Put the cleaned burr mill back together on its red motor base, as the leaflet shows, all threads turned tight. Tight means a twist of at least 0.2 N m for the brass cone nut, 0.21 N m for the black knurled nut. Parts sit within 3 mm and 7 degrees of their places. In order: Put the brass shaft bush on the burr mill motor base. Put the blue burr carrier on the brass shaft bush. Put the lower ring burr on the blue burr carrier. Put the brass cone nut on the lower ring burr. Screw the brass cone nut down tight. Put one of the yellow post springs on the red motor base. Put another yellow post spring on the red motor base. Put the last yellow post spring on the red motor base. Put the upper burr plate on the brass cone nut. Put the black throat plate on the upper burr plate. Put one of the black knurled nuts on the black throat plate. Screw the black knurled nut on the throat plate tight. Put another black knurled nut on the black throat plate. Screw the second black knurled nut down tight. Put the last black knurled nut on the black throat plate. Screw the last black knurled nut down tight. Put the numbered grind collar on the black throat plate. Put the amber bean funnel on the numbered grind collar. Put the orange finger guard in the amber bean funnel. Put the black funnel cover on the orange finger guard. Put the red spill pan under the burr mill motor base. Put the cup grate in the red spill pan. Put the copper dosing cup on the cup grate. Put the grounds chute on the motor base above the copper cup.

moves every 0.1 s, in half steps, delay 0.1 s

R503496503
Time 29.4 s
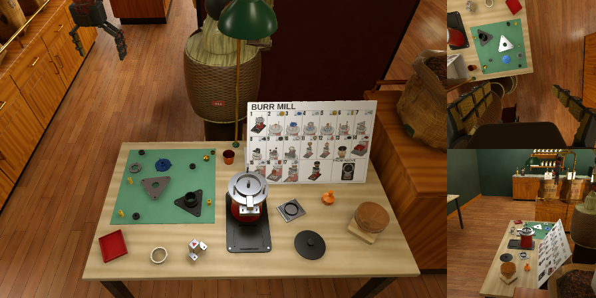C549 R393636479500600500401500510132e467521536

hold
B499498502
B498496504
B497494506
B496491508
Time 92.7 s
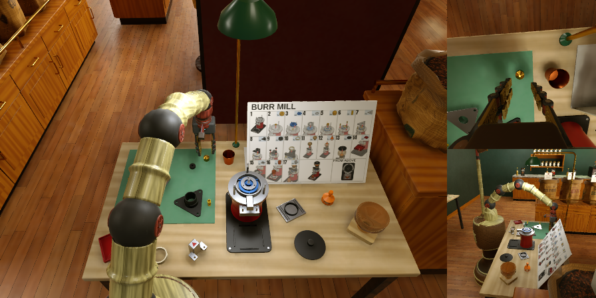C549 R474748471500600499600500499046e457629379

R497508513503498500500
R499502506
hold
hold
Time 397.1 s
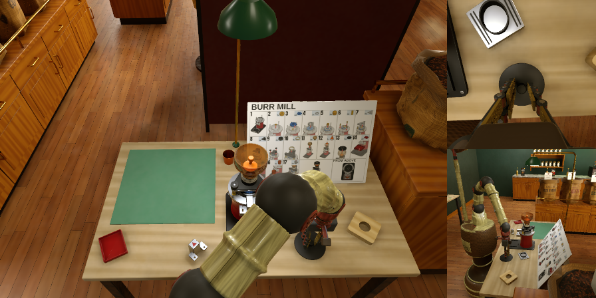C549 R575761368500600500600500500025e523616319

hold
hold
hold
R497480500
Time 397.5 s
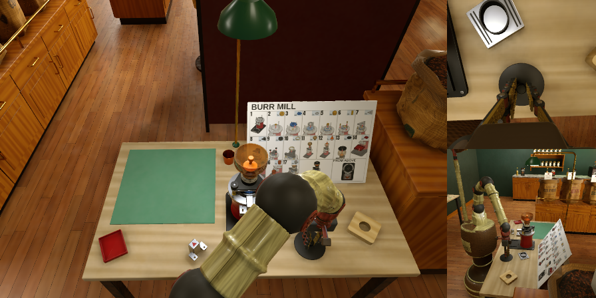C549 R575761368500600500600500500022e523616319

R494460502
R485430510
R474412516
R465398521
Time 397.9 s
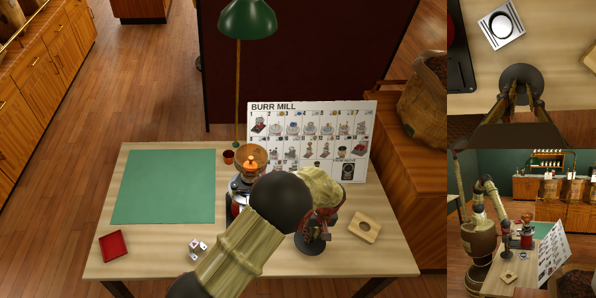C549 R574754369500600500600500501022e520612316

R462394523
R462392526500500500500
R460394527
R459394526
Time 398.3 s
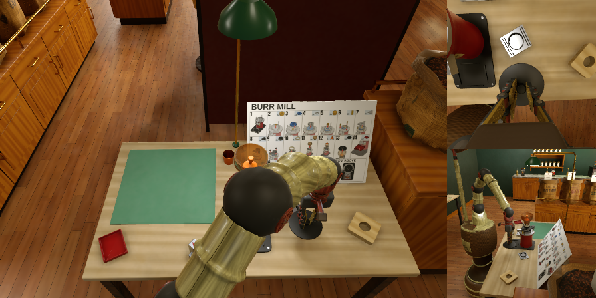C549 R565729375501600500600499501022e509602311

R460392527
R462392526
R462392526
R462392526
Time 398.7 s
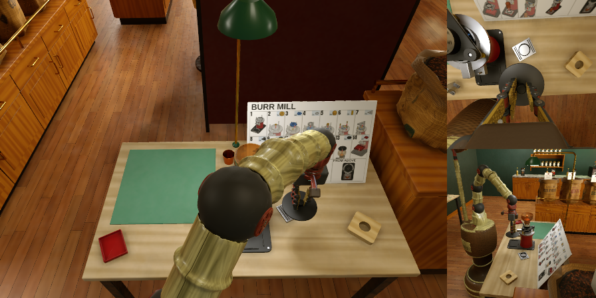C549 R557707381501600500600499501022e500595306

R461392524
R462392526
R462396526
R462406526
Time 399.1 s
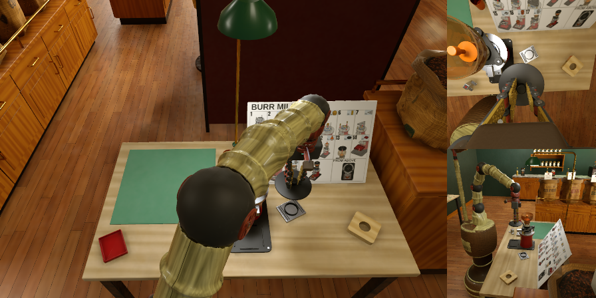C549 R549685386501600500600499501022e493590302

R459418526
R450444533501500502500
R436468542
R422486550
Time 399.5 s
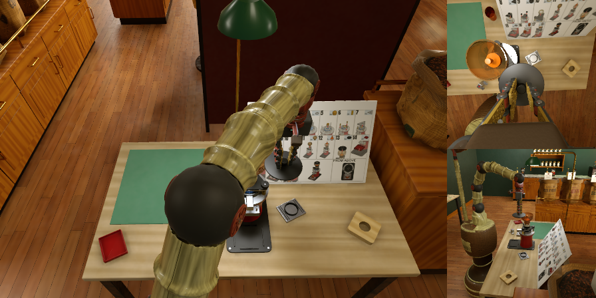C549 R539671393500600500600500501022e489588301

R416492556
R424498549
R438500538
R459504526
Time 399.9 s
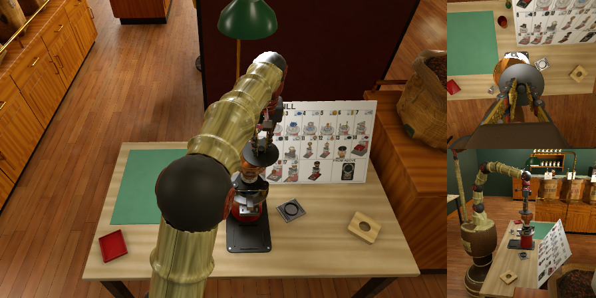C549 R524670403501600500600499501022e486589306

R475508513
R487510506
R493506501
R499502498
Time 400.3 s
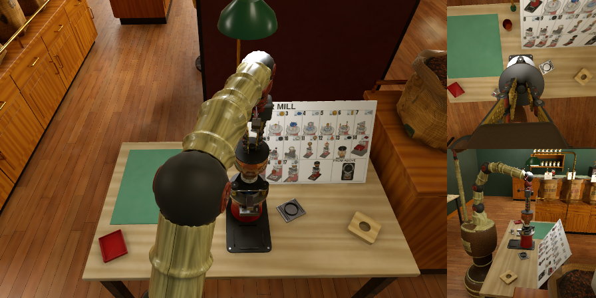C549 R517672408500600501600500501022e485590309

hold
R500496497
hold
R500496497
hold
R502496496
R503496495
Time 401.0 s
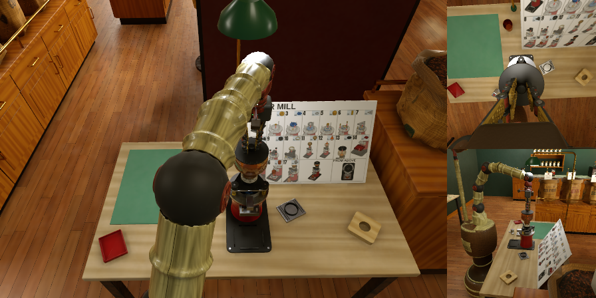C549 R517672408500600501600500501022e485590309

R503496495
hold
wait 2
R500500497
R500504497
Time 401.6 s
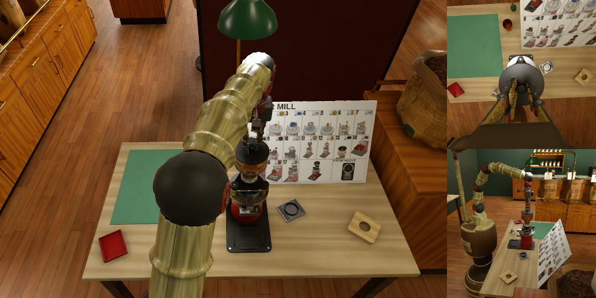C549 R517672408500600501600500501022e485590309

R502506496497500500500
R502504496
R500504497
R500506497
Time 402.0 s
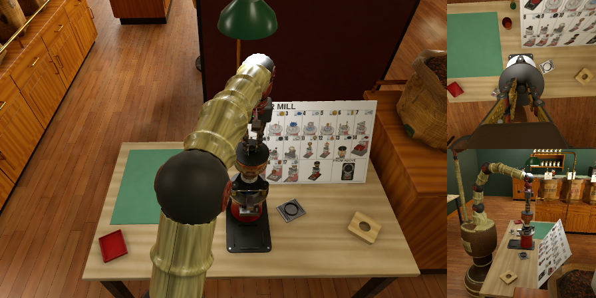C549 R517674408500600499600500501022e485590310

R499506496500500500500
R500506497
R500506497
R502506496
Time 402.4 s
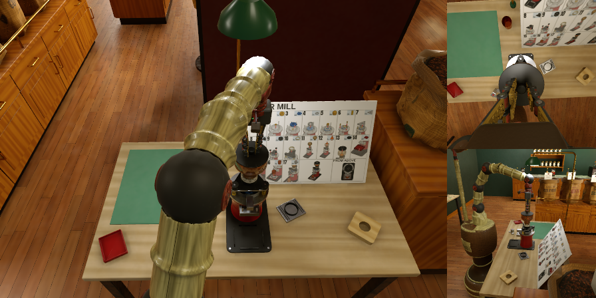C549 R517676408500600499600500501022e485591310

R502506496
R502504496
R500502497
hold
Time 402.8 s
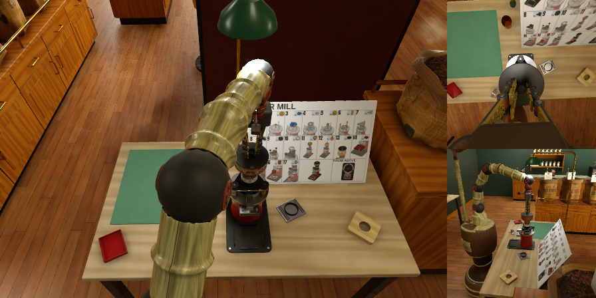C549 R517678408500600499600500501022e485591310

hold
R500496497
hold
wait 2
R502498496500500500510
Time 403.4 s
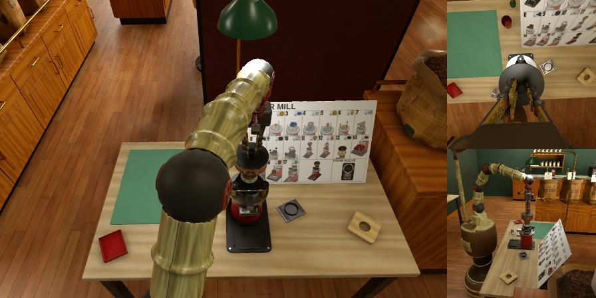C549 R517678408500600499600500501022e485591311

hold
hold
hold
R500496497
hold
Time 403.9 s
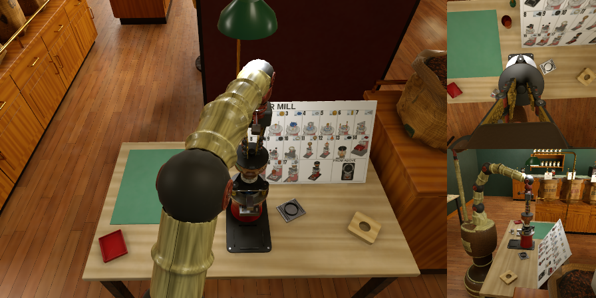C549 R517678408500600499600500501029e485591311

hold
hold
R500482497
R499466496
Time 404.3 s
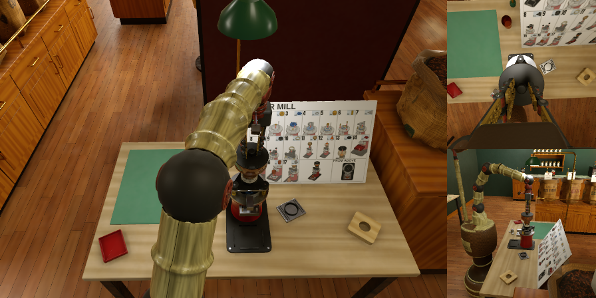C549 R517678408500600499600500501032e485591311

R491454492500502500500
R478454489500506500540
R456468484500510500540
R434488476502516499540
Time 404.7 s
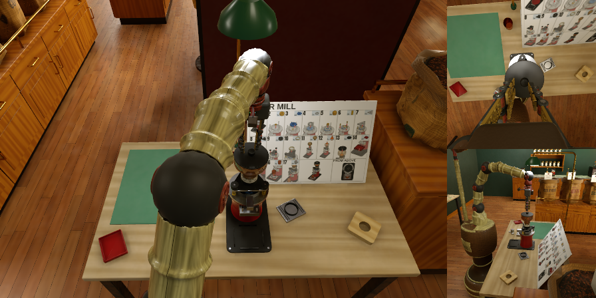C549 R514669407500600499600500498032e484589308

R415512469503520500540
R404528465501524502540
R404542465501524502540
R407550468501524502540
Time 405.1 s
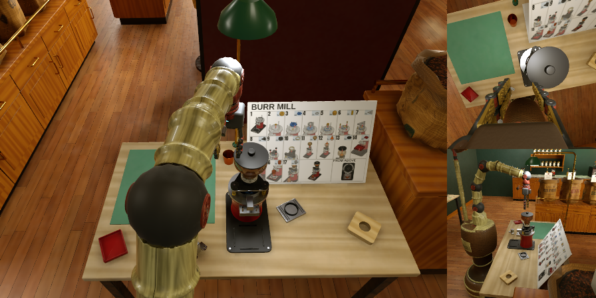C549 R495673401501600500598499482057e478587300

R409558468501522502540
R411562467501522502540
R412562468501520502540
R412564468501520502535
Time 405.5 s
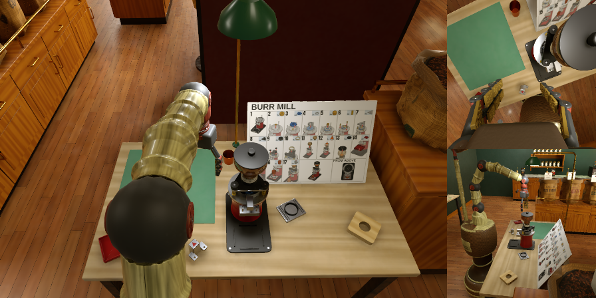C549 R476687395501600501594499466093e473586295

R412564468501520502500
R414564467501522502500
R412562468501522502500
R412564468501520502500
